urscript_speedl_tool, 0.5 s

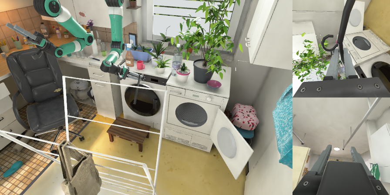R -615 234 850, -35 -75 -57, -85 0 52, 56. L -43 633 1050, 88 45 15, -44 89 -10, 13. Base. Camera 1809, 0 61 79, 100 0 0

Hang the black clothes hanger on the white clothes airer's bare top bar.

speedl(in_tool([0.000, 0.000, 0.000, 0.00, 0.00, 0.00]), a=5) # right
rq_move(75) # right
speedl(in_tool([0.067, -0.091, -0.106, -0.18, 0.57, 0.29]), a=5) # left
rq_move(255) # left
set_base([0.000, 0.000, 0.000])
